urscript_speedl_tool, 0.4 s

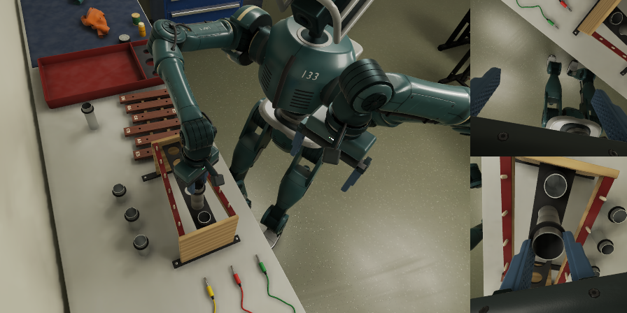R -28 745 452, 0 100 1, -64 1 -77, 35. L 220 506 362, 0 100 0, -76 0 65, 110. Base. Camera 1029, 8 80 59, 100 -10 0

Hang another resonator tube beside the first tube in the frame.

speedl(in_tool([0.000, 0.003, 0.169, 0.00, 0.00, 0.00]), a=5) # right
rq_move(195) # right
speedl(in_tool([0.000, 0.000, 0.000, 0.00, 0.00, 0.00]), a=5) # left
rq_move(0) # left
set_base([0.000, 0.000, 0.000])
